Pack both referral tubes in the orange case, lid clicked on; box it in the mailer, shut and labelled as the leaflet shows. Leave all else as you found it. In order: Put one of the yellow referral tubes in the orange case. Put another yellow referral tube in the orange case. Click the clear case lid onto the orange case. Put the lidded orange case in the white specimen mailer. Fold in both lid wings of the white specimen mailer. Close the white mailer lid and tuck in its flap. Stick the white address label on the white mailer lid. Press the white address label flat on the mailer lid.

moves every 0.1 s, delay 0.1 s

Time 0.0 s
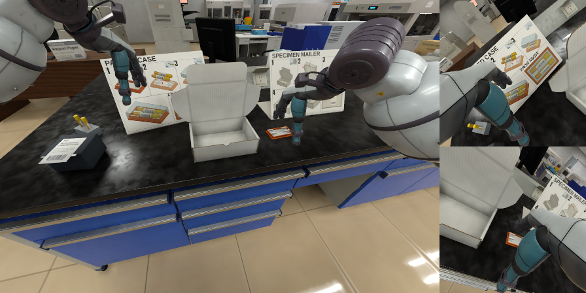C543 R556571355500600500491500600119t521486652i530630654m506630655e649571283 L432546370501600500510500400119t522514652i530370654m506370654e356546278

hold
R500498500 L500498500
R500493500e502489498 L500493500e504503503
R500488500e504480497 L500487499e507502504
R500482499e504475496 L500482499e507497503
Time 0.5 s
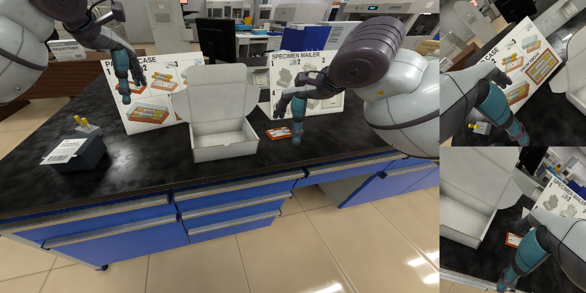C543 R556570355500600500491500600119t521486652i530630654m506630655e649570283 L431546371501600500510500400119t522514652i530370654m506370654e358550280

R500479499e503474497 L500479499e508492504
R500473500501500500500e502472498 L500474500e509488505
R500474500e501474499 L500474500e508487504
R500477500e501476498 L501476500501500500500e506486503
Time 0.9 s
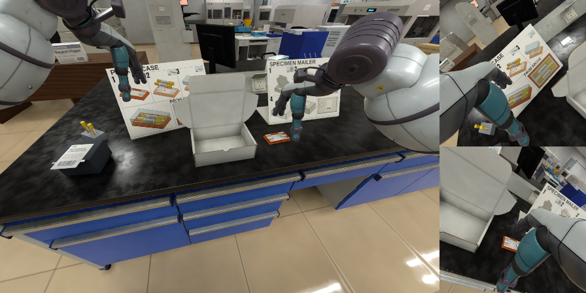C543 R556568357500600501491499600119t521486652i530630654m506630655e650566285 L431544373501600500509500400119t522514652i530370654m506370654e361553284

R500481500e501479498 L500481500e504486501
R500482500e500480498 L500483500e504487501
R500480500e500479498 L500481501e505486502
R500480500e500478498 L500480501e505484501
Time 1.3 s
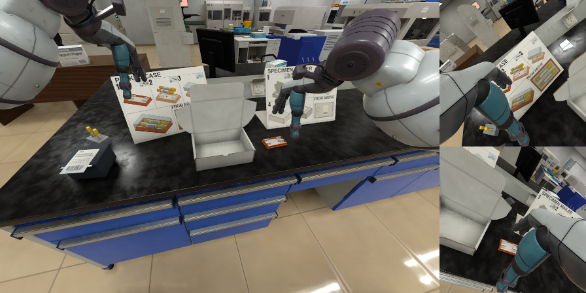C543 R555568359500600501491499600119t521486652i530630654m506630655e650565286 L431543375501600501510501400119t522514652i530370654m506370654e363556286

R500479500e500478498 L500479500e505483501
R500479500e501477498 L500478499e505483501
R500480500e501478498 L500479499e504483501
R500481500e500480498 L500482500e504485500
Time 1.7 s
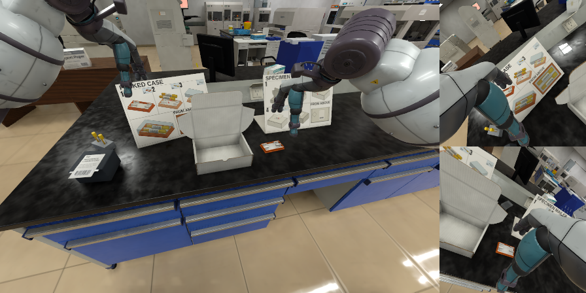C543 R555568361500600501491499600119t521486652i530630654m506630655e650564288 L431543377501600501510501400119t522514652i530370654m506370654e364557289

R500480500e500478497 L500481500e505484500
R500478501e501475496 L500478500e505481500
R500477500e501474496 L500478500e505481499
R500478499e501474496 L500477500e505481499
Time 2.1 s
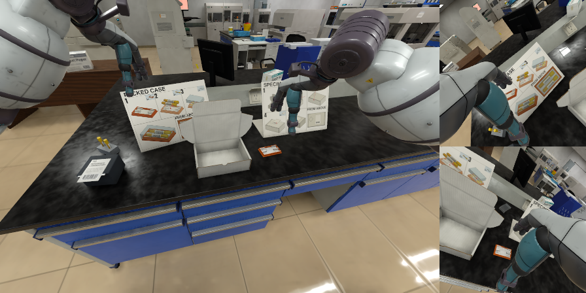C543 R555569364500600501491499600119t521486652i530630654m506630655e649564289 L431544380501600501509501400119t522514652i530370654m506370654e366560291

R500479500e501475495 L500479500e505482499
R500480500e501476495 L500481500e506483499
R500483500e501476494 L500484500e506486498
R500489501e501479492 L500489501e506488496
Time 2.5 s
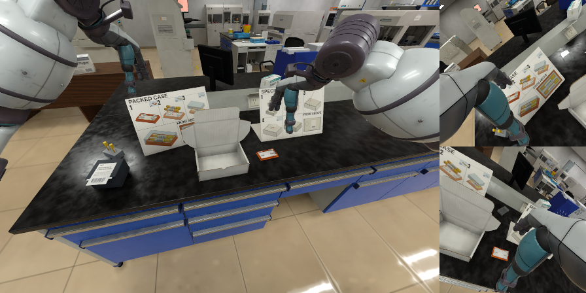C543 R555571368500600501491499600119t521486652i530630654m506630655e649564291 L430546383501600501509501400119t522514652i530370654m506370654e368563294

Re501486494 Le506495497
R500501500499500500500 L500502501499500500500
R500504499499500500500
hold
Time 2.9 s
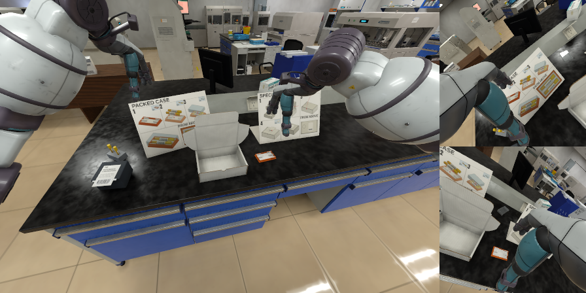C542 R555575370500600500491500600119t521486652i530630654m506630655e649565291 L430551386501600499510499400119t522514652i530370654m506370654e370567295

hold
hold
hold
R498499500500500501500
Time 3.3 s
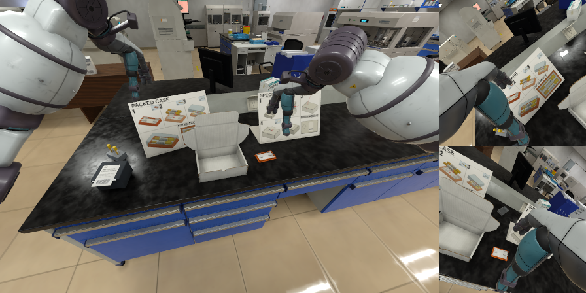C542 R555574370500600500491500600119t521486652i530630654m506630655e649565292 L430550386501600500509500400119t522514652i530370654m506370654e370567296

R495499500499500503500
R491499498499501505500e499497501
R486499497498501507500e501496500
R481498495498501509500e500496501
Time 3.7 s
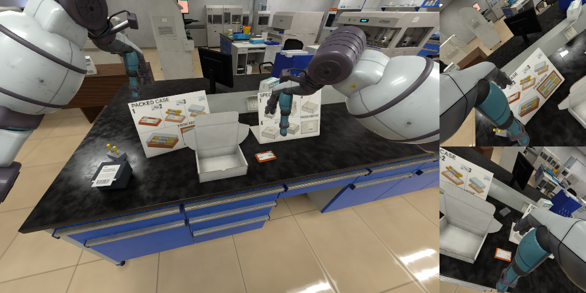C543 R549575369491600498492502600119t521486652i530630654m506630655e649564292 L430550386501600500509500400119t522514652i530370654m506370654e370567296

R478498493497501512500e499497501
R474496492495502515500e500496501
R471495491494503517500e501495501
R468493489492503519500e501494501
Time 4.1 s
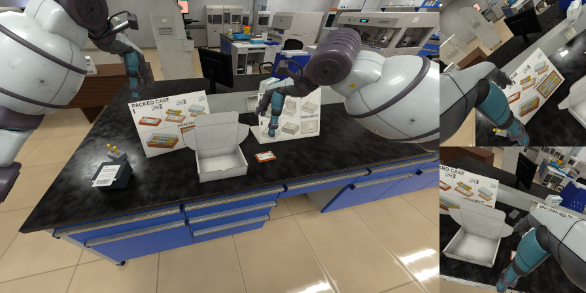C543 R538573366473596492495507600119t521486652i530630654m506630655e649562293 L430550386501600500509500400119t522514652i530370654m506370654e370567296

R465491486490504521500e500495501
R463487484488505522500e500494501
R462485481486506524500e501493500
R461482480483507525500e501493501
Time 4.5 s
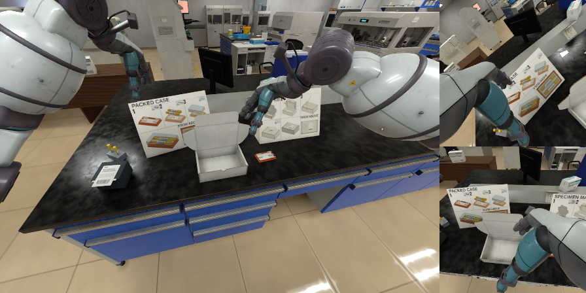C543 R519566357440577478497526597119t521486652i530630654m506630655e649560294 L430550386501600500509500400119t522514652i530370654m506370654e370567296

R462478480480508526500e501493501
R464474481477509527500e500492501
R466471481474510527500e502492500
R469468482471510527500e501492500
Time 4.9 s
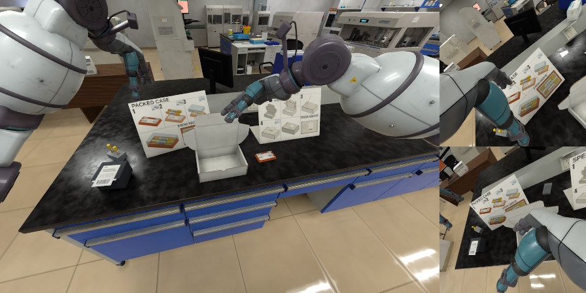C543 R504555349416544468495552585119t521486652i530630654m506630654e649556295 L430550386501600500509500400119t522514652i530370654m506370654e370567296

R472465485468510527500e501492500
R476463488465511527500e501491500
R480463492462512526500e501491500
R484464496460511524500e500491501
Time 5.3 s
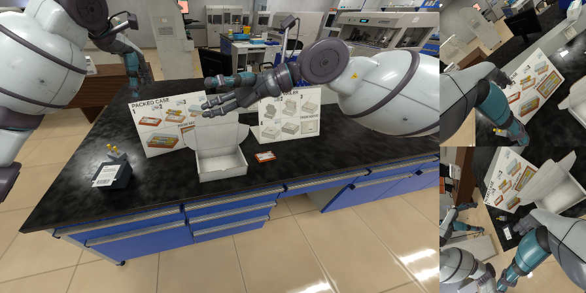C543 R492538344404492474480584551119t521486652i530630654m506630654e649553295 L430550386501600500509500400119t522514652i530370654m506370654e370567296

R487465501458511524500e500491501
R491468506456511523500e500491501
R495471510455510522500e501491500
R498475514455509521500e501491500
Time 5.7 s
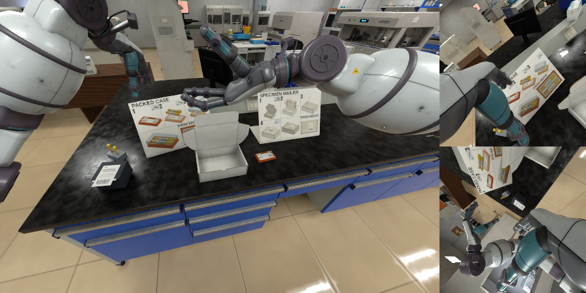C543 R488522347412454509453588498119t521486652i530630654m506630654e649548296 L430550386501600500509500400119t522514652i530370654m506370654e370567296

R501480518454509521500e500490500
R503485520454509520500
R505490521455509519500
R506496522455508519500
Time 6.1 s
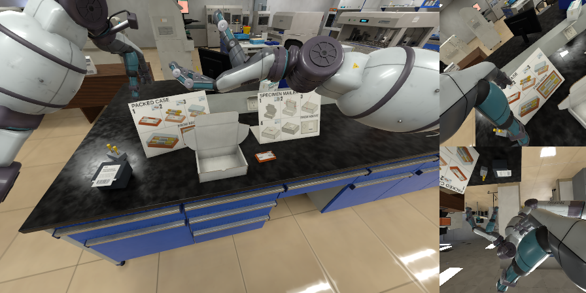C543 R490515358431452554428553455119t521486652i530630654m506630654e649544296 L430550386501600500509500400119t522514652i530370654m506370654e370567296

R507500522456507519500
R508504521458507518500
R509508520460508518500
R509511519462508517500
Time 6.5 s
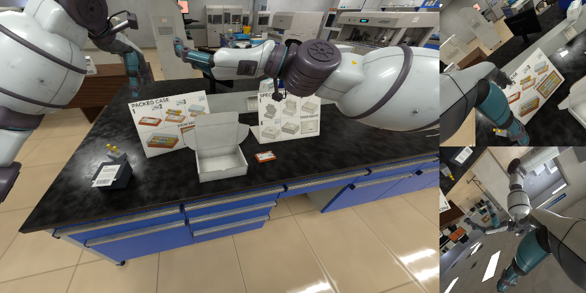C543 R494518368449481584415497448119t521486652i530630654m506630654e649541296 L430550386501600500509500400119t522514652i530370654m506370654e370567296

R509513517465508516500e501491499
R509514515467508516500e501491499
R510514513469508515500e500493499
R510516511471508514500e500495499
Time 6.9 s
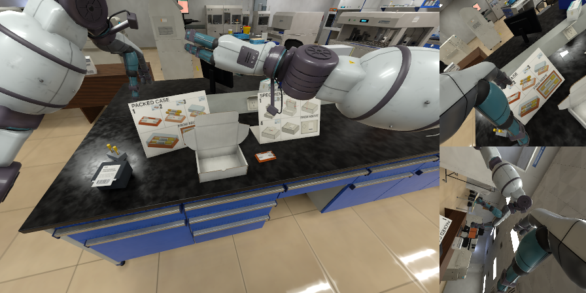C543 R499526375460516590416454471119t521486652i530630654m506630654e649537295 L430550386501600500509500400119t522514652i530370654m506370654e370567296

R509514509475508513500e500494499
R508515508477508511500e500494500
R508513507480508510500e500495500
R507512505483507509500e501496499
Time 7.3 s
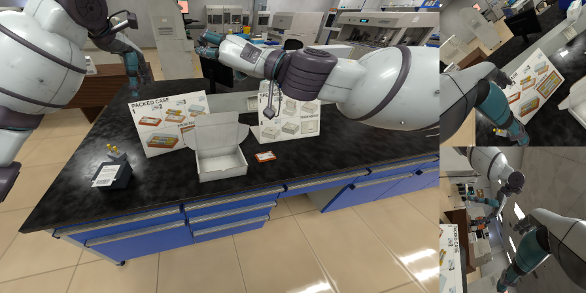C542 R503533379465541584425434501119t521486652i530630654m506630654e649535295 L430550386501600500509500400119t522514652i530370654m506370654e370567296

R506510504486506508500e500494499
R505509503488505506500
R504507502491504504500
R503505501494503503500
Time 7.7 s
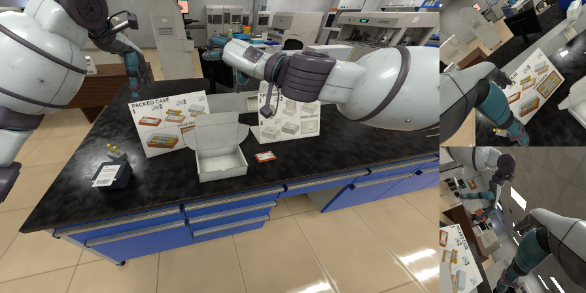C542 R505538380467553578432429519119t521486652i530630654m506630654e649534295 L430550386501600500509500400119t522514652i530370654m506370654e369567296

R501503500497501502500
hold
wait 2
Ri499500500m500492500
Ri496500500m500460493
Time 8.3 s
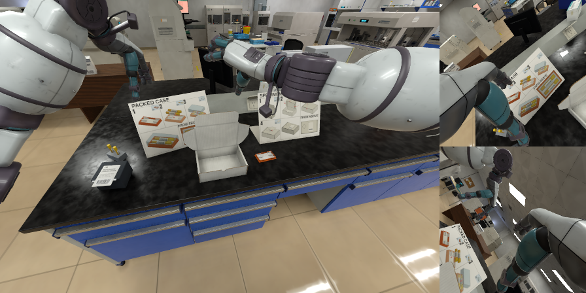C543 R505539380467554577434428522119t521486652i530630654m506630654e649535295 L430550386501600500509500400119t522514652i530370654m506370654e370567296

Ri493500499m501434467
Ri493500499m502440446
Rm505469455
Rm502491477
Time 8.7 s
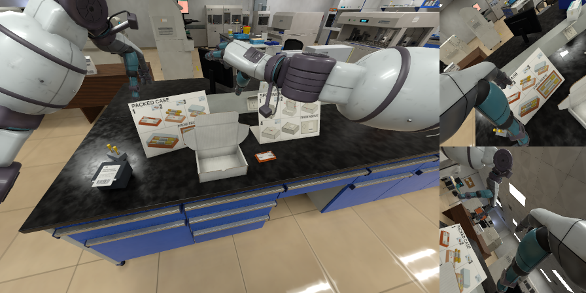C543 R505539380467554577434428522087t521486652i522629653m508558610e649535295 L430550386501600500509500400119t522514652i530370654m506370654e370567296

Rm500497491
Rm500500494
hold
hold
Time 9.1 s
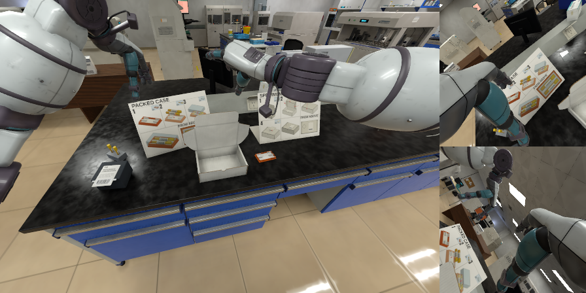C543 R505539380467554577434428522085t521486652i521629653m508554594e649535295 L430550386501600500509500400119t522514652i530370654m506370654e370567296

Rm500500499
hold
B502498505
B507494516
B514487532
B521482547
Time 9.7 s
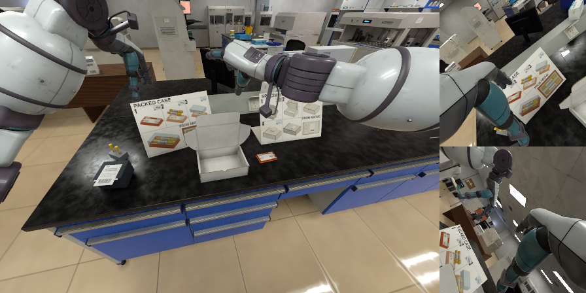C542 R505538380467554577434428521085t521486652i521629653m508554593e649535299 L430550386501600500509500400119t522514652i530370654m506370654e369567296

B526477559
B530475566
B532474570
B532474569
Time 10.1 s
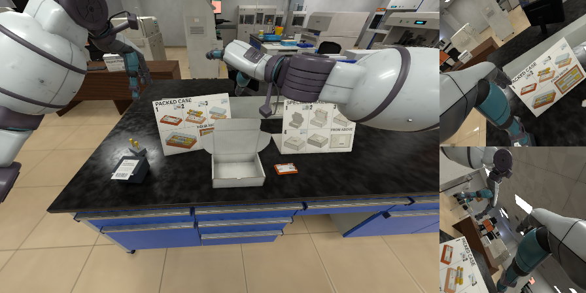C543 R505539380467554577434428522085t521486652i521629653m508554593e648534301 L430550386501600500509500400119t522514652i530370654m506370654e368567294

B529475565
B525479556
R500499499 B519484544
B513489530
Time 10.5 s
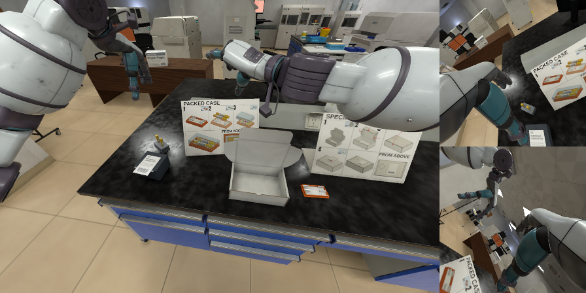C543 R505539380467554577434428522085t521486652i521629653m508554593e648534297 L430550386501600500509500400119t522514652i530370654m506370654e369567294

B506495514
hold
hold
hold
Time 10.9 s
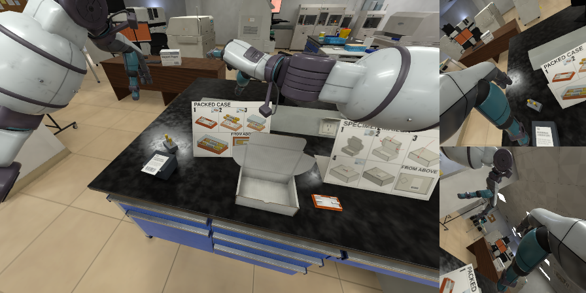C542 R505538380467554577434428522085t521486652i521629653m508554593e649534295 L430550386501600500509500400119t522514652i530370654m506370654e370567296

hold
hold
hold
hold
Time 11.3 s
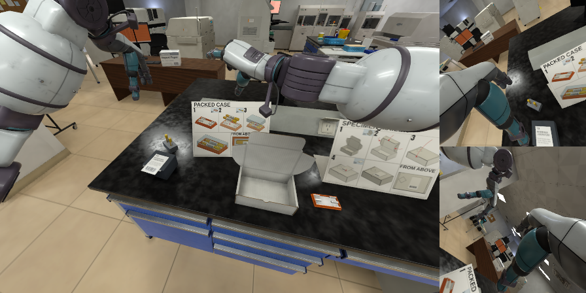C543 R505539380467554577434428522085t521486652i521629653m508554593e649534295 L430550386501600500509500400119t522514652i530370654m506370654e370567295

hold
hold
hold
hold
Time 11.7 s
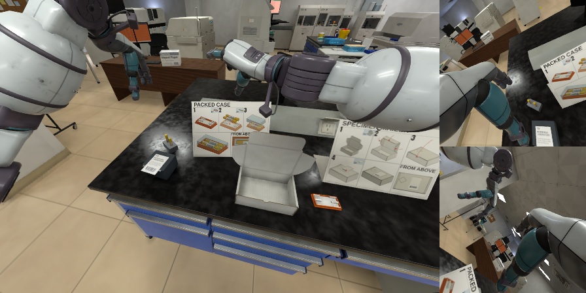C542 R505538380467554577434428522085t521486652i521629653m508554593e649534295 L430550386501600500509500400119t522514652i530370654m506370654e370567296

hold
hold
hold
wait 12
R484495492498497494500t500502501i500491502
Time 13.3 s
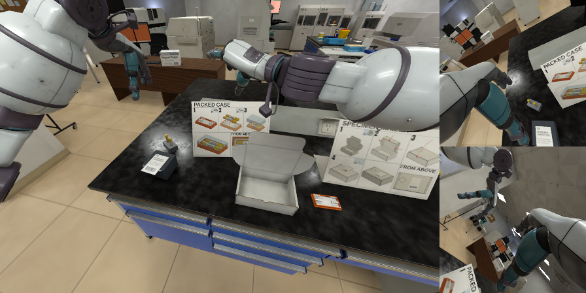C543 R505538380467554577434428522085t521486652i521629653m508554593e649534295 L430550386501600500509500400119t522514652i530370654m506370654e370567296

R468491485496494488500t500505501i500488502
R459494486495493486500t500508501i500487501
R459502490494492486500t500510501i500489500e469450521
R460509496494492486500t500511501i500490500e465451520 Le499498499
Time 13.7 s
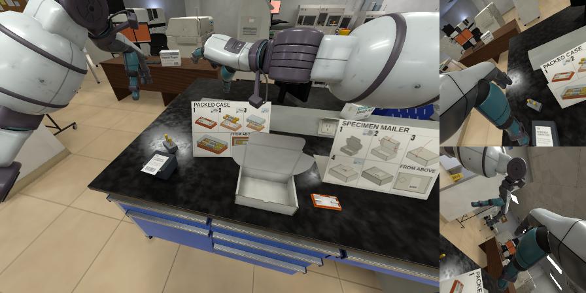C542 R490538375470565570420443518070t522493653i521613654m508554593e639517304 L430551386501600500509500400119t522514652i530370654m506370654e370567296

R461514501495492486500i500490500e461455521
R463524505495492487500i500489500e458463521
R464523509496492489500t500502498i500489500e457467519
R466529512495492490500t500506499i500489500e457474519
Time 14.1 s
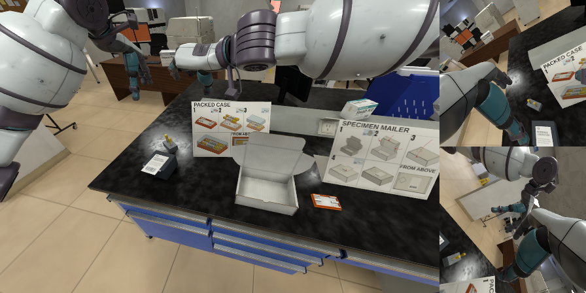C543 R474546376476574562409461511054t522502654i521599654m508554593e621500312 L430550386501600500509500400119t522514652i530370654m506370654e369567295

R468531515496493490500t500509499i501490500e456477518
R471533517497493491500t500510500i501490500e455481517
R473536517497494492500t499510500i500495500e454482515
R474535518497494493500t499511500i500496500e452482513
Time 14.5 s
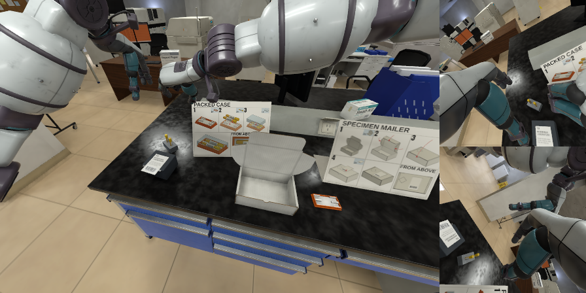C543 R461561383480581556403474503037t522514653i522588655m508554593e601491320 L430550386501600500510500400119t522514652i530370654m506370654e369567295

R475535519497494494500t500511500i500497500e452490514
R477536520497495494500t500511500e462512519
R478536521498495494500t500511500i500498500e471528522
R479538521498495495500t501505499i501492499m500500499
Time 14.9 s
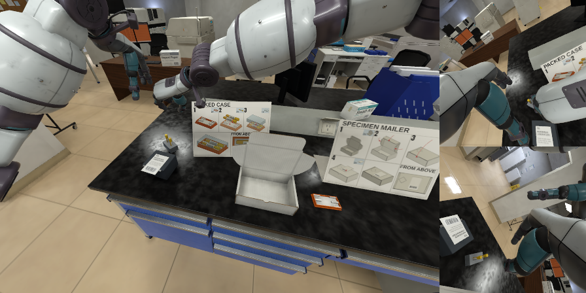C542 R450578391484585551401484495022t521528653i523585655m508554593e584494328 L430550386501600500510500400119t522514652i530370654m506370654e370567296

R480537522498495495500t500499500i500499500m500500501
R480538521498495495500t500500501m500500501
R480538522498495496500t500503500i500498500m500501500e475547518
R481538522499495496500t501514497i502487497m500500496
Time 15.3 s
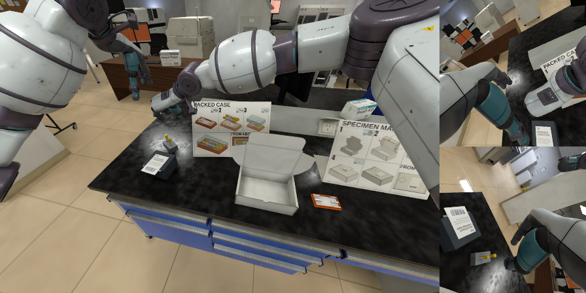C543 R442594400487588546401491488019t521530653i523583655m509554593e573514336 L430550386501600500510500400119t522514652i530370654m506370654e369567295

R481538522499495496500t500502500i500501500m500499500
R482537523499496496500i499506501m500500501e470544509
R483538523499496496500m500500502e467541506
R482538523499496496500e464540503
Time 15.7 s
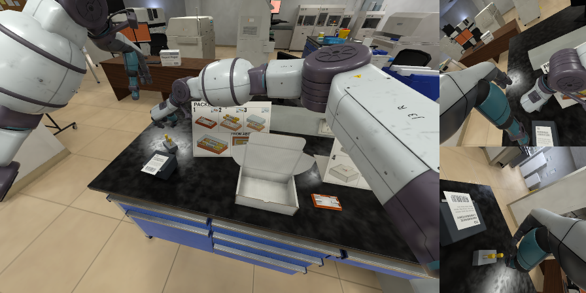C543 R434611409489590542402497481016t521532653i523583655m509554593e559534340 L430550386501600500509500400119t522514652i530370654m506370654e369566295

R483537521499496497500e464538501
R489522513500498498500i500501500e477522499
hold
R501497500
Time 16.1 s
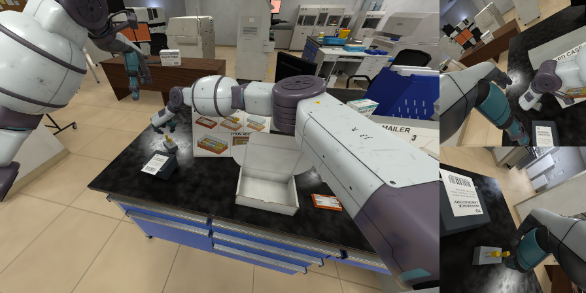C543 R429621415491591540403500478017t521532653i523584655m509554593e550544340 L430550386501600500509500400119t522514652i530370654m506370654e370566295

R502500499501500500500
hold
R500503501
R503511500
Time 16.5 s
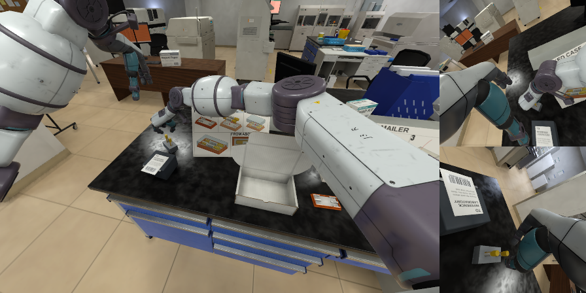C543 R430622415491591541403500478017t521532653i523584655m509554593e549545340 L430550386501600500509500400119t522514652i530370654m506370654e369567295

R506520499
R506522499
R503518500e501509499
R501516500e498507500
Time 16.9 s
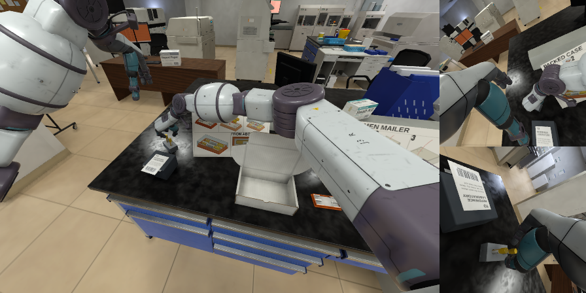C543 R432631415491591541403500478017t521532653i523584655m509554593e550550340 L430550386501600500509500400119t522514652i530370654m506370654e369567295

R499516499
R499510500
hold
R501499500
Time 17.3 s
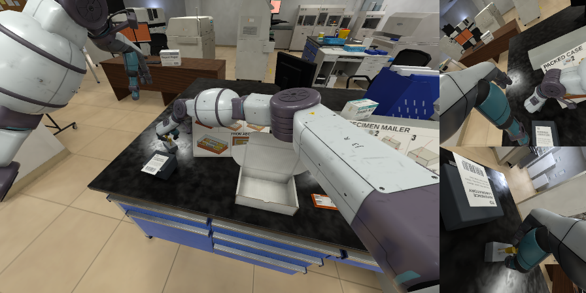C543 R432634415491591541403500478017t521532653i523584655m509554593e550552340 L430550386501600500509500400119t522514652i530370654m506370654e369566295

hold
Rt500503500i500499500
Rt500506500i500496500
Ri500496500
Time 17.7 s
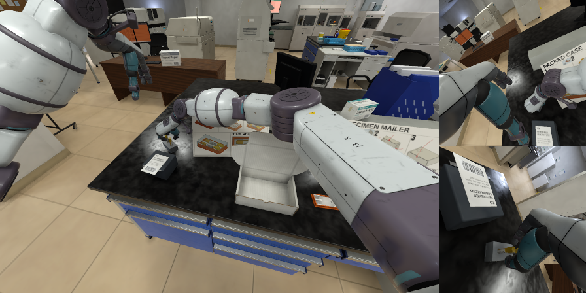C543 R432634415491591541403500478012t521536653i523582655m509554593e550552340 L430550386501600500509500400119t522514652i530370654m506370654e369567295

Rt500505500i500495500
Rt500505500i501495500
R500500500t500505500i501495500
Rt500505500i501495500
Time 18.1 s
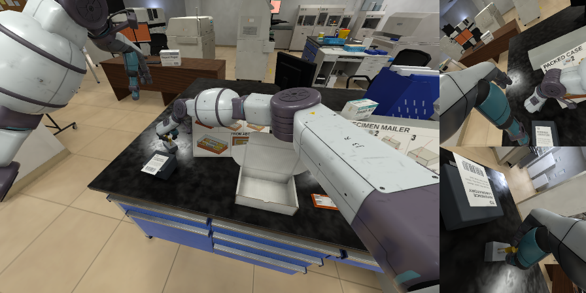C543 R432634415491591541403500478004t522541653i524577655m509554593e550552340 L430550386501600500509500400119t522514652i530370654m506370654e369567295

Rt500505500i500495500
Rt500502499i500499499
Rt501505498i501496498m500500498
Rt501508497i501492497m500499496
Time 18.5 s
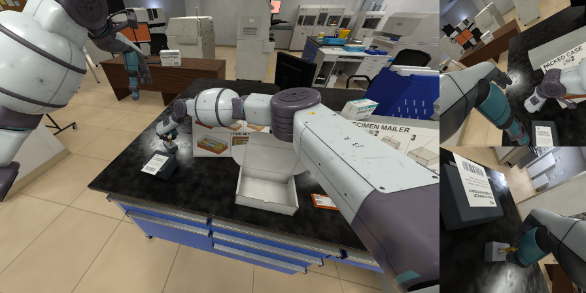C543 R432634415491591541403500478002t521543653i524575655m509554592e550552340 L430550386501600500509500400119t522514652i530370654m506370654e369567295

hold
Rm500500496
Rm500500496
Rm500500496
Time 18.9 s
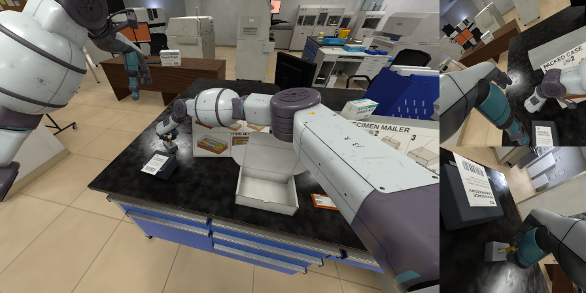C543 R432634415491591541403500478000t521543653i524575654m509554587e550552340 L430550386501600500509500400119t522514652i530370654m506370654e369567295

Rm500500496
hold
R500499500m500500496
R500490500
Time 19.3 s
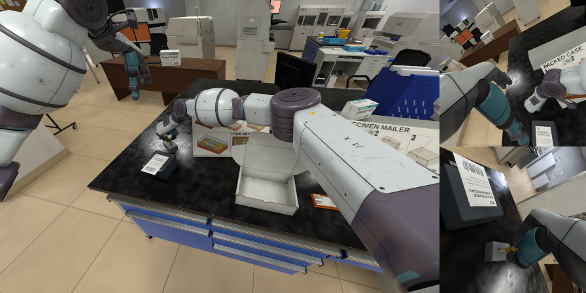C543 R432634415491591541403500478000t521543653i524575654m509554583e550552340 L430550386501600500509500400119t522514652i530370654m506370654e369567295

R500478499m500501497
R502466498500500501500e509477501
R504460493499501503500e516474501
R512462480497503508500m500501499e537477500
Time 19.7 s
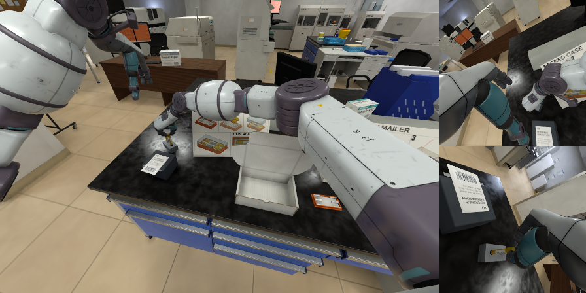C543 R433619413488590541402497479001t521544653i524575654m509555580e554543341 L430550386501600500509500400119t522514652i530370654m506370654e369567296

R519469466494504513500e556484497
R525472461493505516500e563489494
R526473460493506517500e562492490
R527477460492506517500e559495487
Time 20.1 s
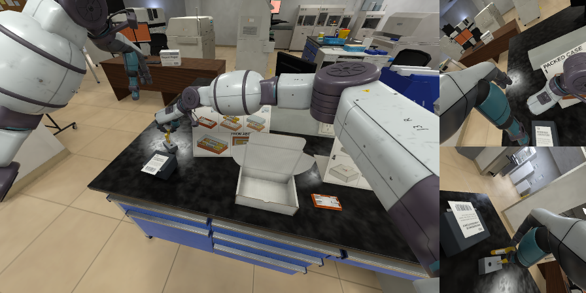C543 R441608398473590536404476487001t521544653i524575654m509556579e579536338 L430550386501600500509500400119t522514652i530370654m506370654e369567295

R528480460491506517500e557497484
R531484461490507517500e555499482
R533485463490507516500e552499480
R536488465490507515500e552502477
